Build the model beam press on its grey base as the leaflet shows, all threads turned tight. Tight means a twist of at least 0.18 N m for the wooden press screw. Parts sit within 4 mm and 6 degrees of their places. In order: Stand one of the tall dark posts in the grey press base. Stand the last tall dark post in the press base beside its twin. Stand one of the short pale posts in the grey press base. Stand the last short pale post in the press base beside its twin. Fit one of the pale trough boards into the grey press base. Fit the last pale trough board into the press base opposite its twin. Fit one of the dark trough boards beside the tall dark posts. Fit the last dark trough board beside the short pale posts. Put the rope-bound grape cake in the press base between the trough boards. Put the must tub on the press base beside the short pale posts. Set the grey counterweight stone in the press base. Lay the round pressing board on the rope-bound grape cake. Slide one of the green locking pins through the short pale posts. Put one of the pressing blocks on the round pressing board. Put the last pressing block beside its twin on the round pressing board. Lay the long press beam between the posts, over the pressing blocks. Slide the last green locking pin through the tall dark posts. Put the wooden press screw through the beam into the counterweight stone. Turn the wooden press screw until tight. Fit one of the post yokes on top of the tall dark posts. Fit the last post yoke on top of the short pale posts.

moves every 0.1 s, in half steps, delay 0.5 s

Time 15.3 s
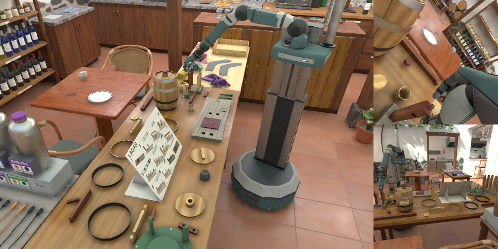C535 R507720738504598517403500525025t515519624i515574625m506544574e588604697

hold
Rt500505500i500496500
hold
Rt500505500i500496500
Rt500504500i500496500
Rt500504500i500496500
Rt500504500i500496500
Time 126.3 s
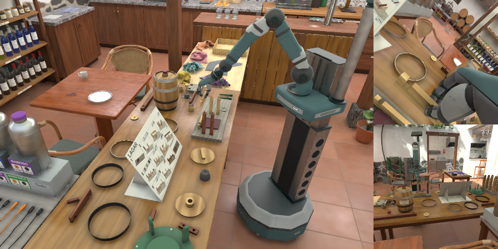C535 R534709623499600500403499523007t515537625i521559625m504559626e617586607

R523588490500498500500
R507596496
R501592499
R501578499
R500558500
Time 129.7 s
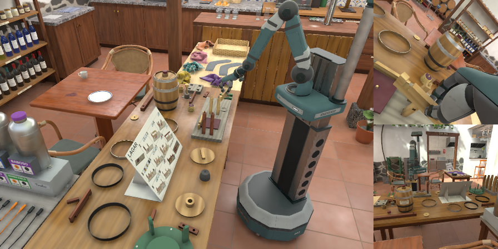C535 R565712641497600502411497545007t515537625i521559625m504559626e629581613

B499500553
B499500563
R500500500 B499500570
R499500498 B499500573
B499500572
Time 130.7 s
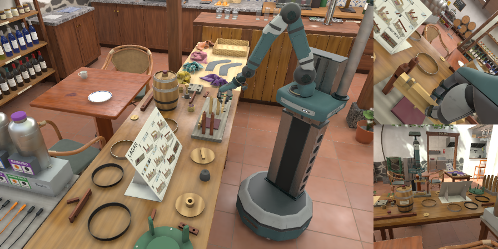C535 R559712603497600501401497513007t515537625i521559625m504559626e629581597

R500500500 B500500516
R498500502
hold
R500498500
hold
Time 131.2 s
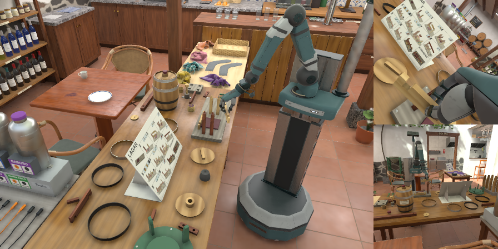C535 R561712581497600500400497494007t515537625i521559625m504559626e631581589

hold
hold
R493524524500506500500
R488548550500514500500
R486560562500516500500
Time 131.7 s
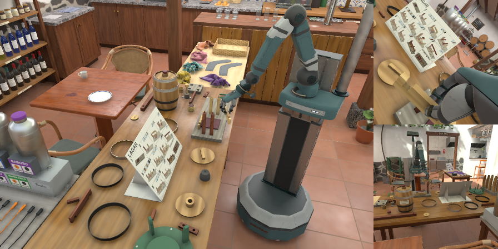C535 R561712580497600500400497493007t515537625i521559625m504559626e631581589

R487560566500516500500
R490560569502516500500
R492562571502518500500
R494560571500518500500
R497556566500516500500
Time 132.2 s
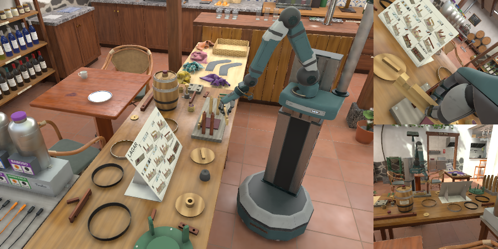C535 R559720589497600500400497501007t515537625i521559625m504559626e621586592

R501548555502512500500
R501536545502510502500
R501520526
R502506510500502500500
hold
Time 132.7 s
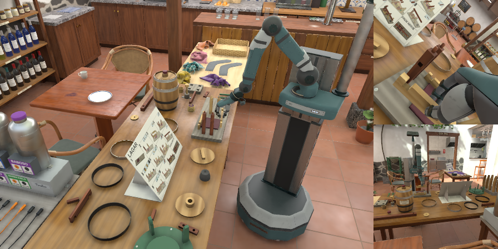C535 R557737607498600501401498517007t515537625i521559625m504559626e606599601

hold
R500510502500502500500
R500522502498502502500
R500524500t502519493m500491496
R500518500
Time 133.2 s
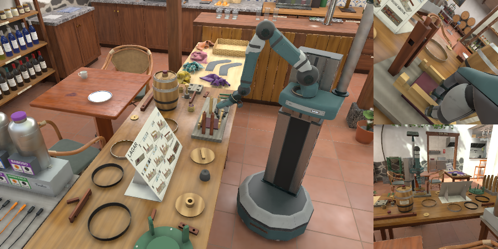C535 R557742612498600501402497522007t515537625i521559625m504559626e603603606

R502510500
hold
hold
hold
hold
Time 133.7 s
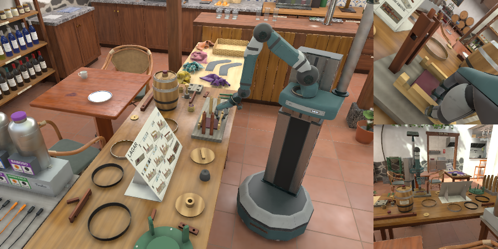C535 R557746613497600501403497523006t515537625i521559625m504559626e600607606

R500500498502498498500
R500502498502496498500
R500506498
R500508500
R500508500
R500508500
R500508500
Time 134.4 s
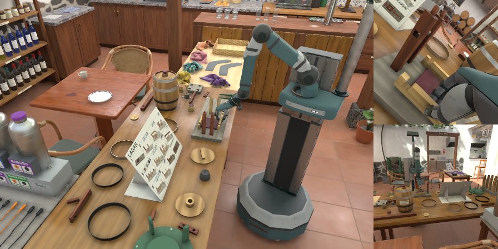C535 R557747612498600502402497521006t515537625i521559625m504559626e599608606

R500506500
hold
hold
hold
Rt500510497i500494498m500496498
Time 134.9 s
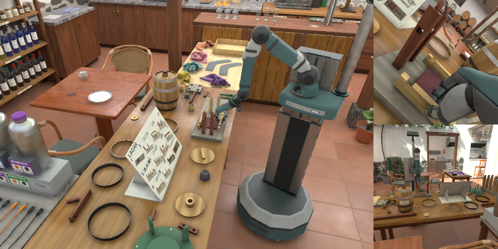C535 R557749612498600502402498521006t515537625i521559625m504559626e598610607

Rt500501500i500499500m500499500
Rt500498500i500502500m500502500
Rt500496500i500504500m500504500
Rt500493499i500507499m500506499
Rt500494499i500505500m500504499
Rt500497499i500501500
Rm501500500
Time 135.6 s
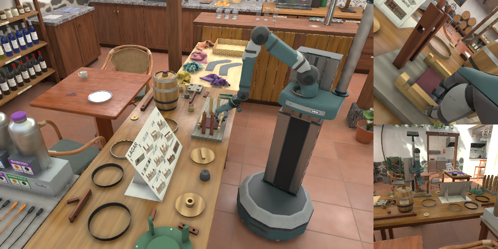C535 R557750612498600502402498521009t515536625i521560626m503559626e598610607

R500494500i500498500
R500482500
R500470500
R500462500
R500466500
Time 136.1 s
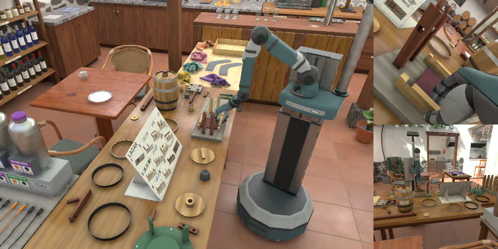C535 R557750612498600502402498521021t515529624i521565625m503565625e598610607

hold
hold
hold
hold
R485482517504498501500t500494500i500507500m500506500
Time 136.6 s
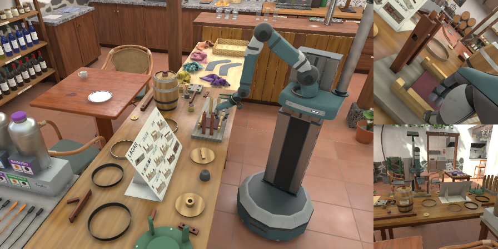C535 R557743612498600502402497521020t515529624i521564625m504564625e603603606

R469464537511494502500
R460452551515494501500i500505500
R453444561515492501500
R453440567516492501500
R455440571516492501500
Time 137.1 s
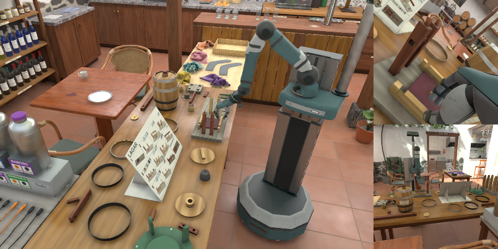C535 R557742613498600502402498521020t515529624i521564625m504565625e604602606

R460442572516494501500
R460440572516494501500
R462442571516494501500
R466444570516494501500
R474454561515494501500
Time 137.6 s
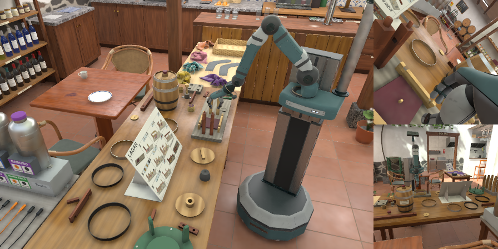C535 R545727629496599516401494513032t515524624i521570625m504570625e612596609

R482466549512496500500
R489480527
R498494509
hold
R500500502
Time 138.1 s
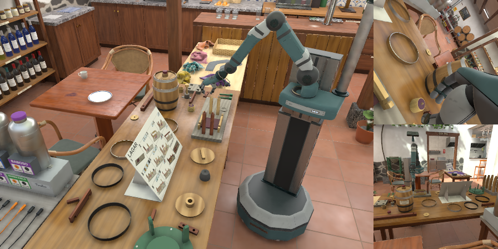C535 R534711648494595530401492506032t515524624i521570625m504570625e616593613

hold
R500500500 B506500496
B518500489
B531499480
B541499472
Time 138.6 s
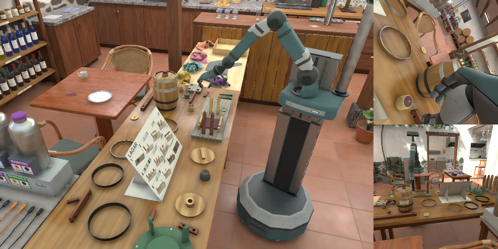C535 R532708653494594533400492505032t515524624i521570625m504570625e617593613

B550499468
R501500502 B557498463
B561498459
B564497459
B563498460
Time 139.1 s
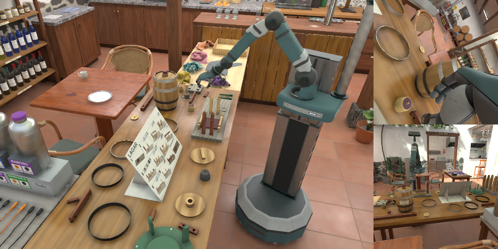C535 R528708651496594534401492510032t515524624i521570625m504570625e610593607

B559498463
R501500502 B553498466
B546498470
B536499478
B524499486
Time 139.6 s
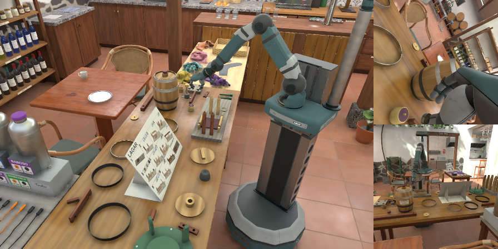C535 R516708647501594534403492525032t515524624i521570625m504570625e590593591

R502500499 B511499493
hold
hold
hold
hold
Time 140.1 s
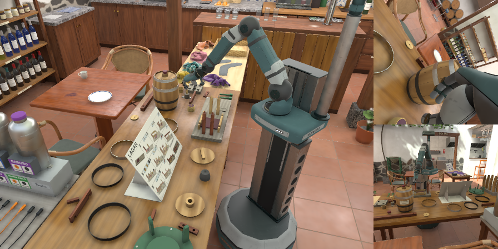C535 R506708645505594534406492535032t515524624i521570625m504570625e575593582

R499520531505498497500 B500500500
R500540564511496496500
R498550579515496494500
R500550582515496494500
R503550583517496493500
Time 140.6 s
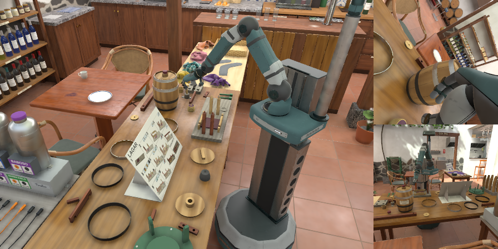C535 R506708645505594534407492535032t515524624i521570625m504570625e575593582

R507550586516496491500
R509550585516496491500
R510550584516496491500
R513548584516496491500
R515550583516496491500
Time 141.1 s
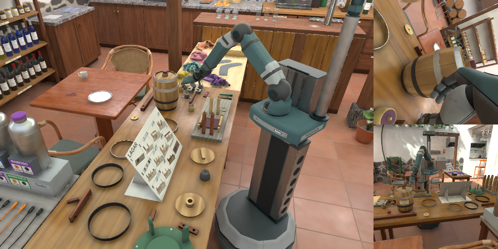C535 R506720666509589545405494530032t515524624i521570625m504570625e569606595

R516554578514496492500
R516556569512498493500
R513556543510498497500
R504552516
R501530502
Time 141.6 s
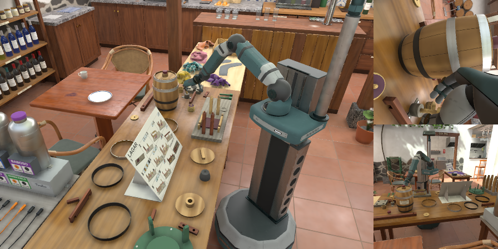C535 R510734689514581557403498526032t515524624i521570625m504570625e567625608

hold
R500498500500500500500
R500500500
R500504500
R500520500
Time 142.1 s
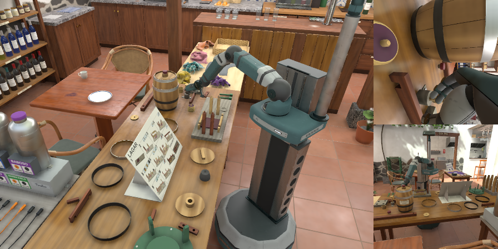C535 R512747699516577562403500525032t515524624i521570625m504570625e567639614

R500536500502498499500
R500538500
R500530500
R500524500
R500520500
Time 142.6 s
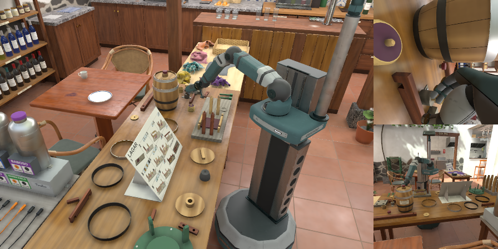C535 R512749699516577562403500525032t515524624i521570625m504570625e567641614

hold
hold
hold
hold
Rt500504500i500495500m500495500
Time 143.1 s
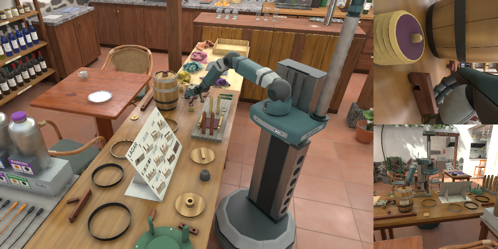C535 R512757700516576563403501524032t515524624i521570625m504570625e566648615

hold
Ri500495500m500495500
Rt500503500i500495500m500495500
Ri500495500m500495500
Rt500503501i500495500m500495500
Rt500503500i500495500m500495500
